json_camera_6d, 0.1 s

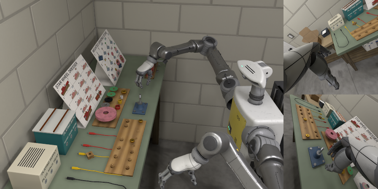R 15 -61 1858, 0 84 54, -84 29 -46, 33, tips 14 26 134, 26 75 136, 7 75 136, -11 43 72. L 138 328 1131, 1 85 53, 100 -1 1, 104, tips 9 10 133, 25 -112 135, 7 -113 135, -11 -113 131. Base. Camera 1083, 0 -85 -53
{"right": {"position": [0.015, -0.061, 1.858], "rotation": [0.544, 0.454, -0.706, -0.839, 0.295, -0.457], "gripper": 0.033, "thumb": [0.014, 0.026, 0.134], "index": [0.026, 0.075, 0.136], "middle": [0.007, 0.075, 0.136], "ring": [-0.011, 0.043, 0.072]}, "left": {"position": [0.138, 0.328, 1.131], "rotation": [-0.018, -0.533, 0.846, 1.000, -0.014, 0.012], "gripper": 0.104, "thumb": [0.009, 0.010, 0.133], "index": [0.025, -0.112, 0.135], "middle": [0.007, -0.113, 0.135], "ring": [-0.011, -0.113, 0.131]}, "base": [0.000, 0.000, 0.000]}

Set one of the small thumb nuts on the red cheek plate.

{"right": {"position": [0.007, -0.031, 1.811], "rotation": [0.631, 0.413, -0.657, -0.776, 0.338, -0.533], "gripper": 0.033, "thumb": [0.014, 0.026, 0.134], "index": [0.026, 0.075, 0.136], "middle": [0.007, 0.075, 0.136], "ring": [-0.011, 0.043, 0.071]}, "left": {"position": [0.138, 0.328, 1.131], "rotation": [-0.017, -0.535, 0.845, 1.000, -0.013, 0.012], "gripper": 0.104, "thumb": [0.009, 0.010, 0.133], "index": [0.025, -0.112, 0.135], "middle": [0.007, -0.113, 0.135], "ring": [-0.011, -0.113, 0.131]}, "base": [0.000, 0.000, 0.000]}
